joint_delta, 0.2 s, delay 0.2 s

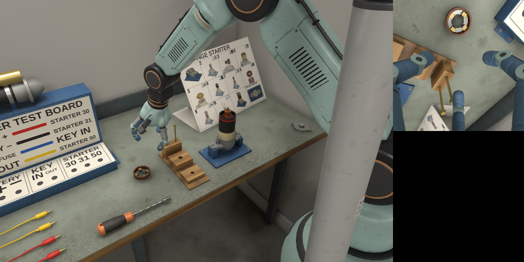R joints -18 36 98 -4 25 17, 554 182 149, 26 8 -96, 96 7 26, 71, tips 0 -44 146, 38 22 147, -38 22 146. Torso joints 305. Base. Camera -173 501 744, 67 -45 -59, -56 -83 -1

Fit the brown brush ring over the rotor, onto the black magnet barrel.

R467640317510656501499t500500500i499500500m500500500 B500500500
